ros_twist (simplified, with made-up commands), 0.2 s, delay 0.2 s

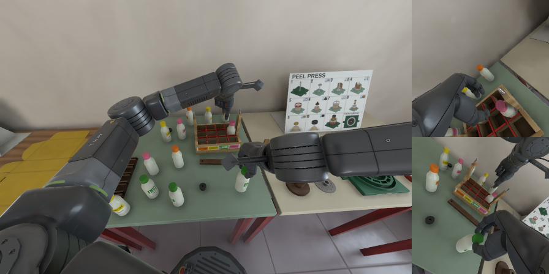R 366 5 141, 0 0 -100, 90 43 0, 18, tips 15 29 124, 24 63 125, 6 61 125, -10 40 61, -21 39 55. L 625 135 156, 1 0 -100, -95 -32 -1, 35, tips 15 -22 125, 23 -71 125, 6 -72 126, -10 -42 58, -22 -40 53. Base. Camera 102 29 513, 67 27 -69, 35 -94 -2

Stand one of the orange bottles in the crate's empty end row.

right_twist: {linear: {x: 0.202, y: 0.124, z: 0.058}, angular: {x: 0.00, y: 0.00, z: 0.00}}
right_gripper: {position: 0.003}
right_thumb: {thumb_x: 0.005, thumb_y: 0.009, thumb_z: -0.005}
right_index: {index_x: -0.002, index_y: -0.007, index_z: 0.000}
right_middle: {middle_x: 0.000, middle_y: 0.000, middle_z: 0.000}
right_ring: {ring_x: 0.000, ring_y: 0.005, ring_z: -0.005}
right_little: {little_x: -0.001, little_y: 0.005, little_z: -0.004}
left_twist: {linear: {x: 0.056, y: 0.208, z: -0.014}, angular: {x: 0.01, y: 0.01, z: -0.65}}
left_gripper: {position: 0.037}
left_thumb: {thumb_x: 0.000, thumb_y: 0.000, thumb_z: 0.000}
left_index: {index_x: 0.000, index_y: 0.000, index_z: 0.000}
left_middle: {middle_x: 0.005, middle_y: 0.001, middle_z: -0.005}
left_ring: {ring_x: 0.000, ring_y: -0.002, ring_z: 0.005}
left_little: {little_x: 0.004, little_y: 0.004, little_z: 0.012}
cmd_vel: {linear: {x: 0.000, y: 0.000}, angular: {z: 0.00}}
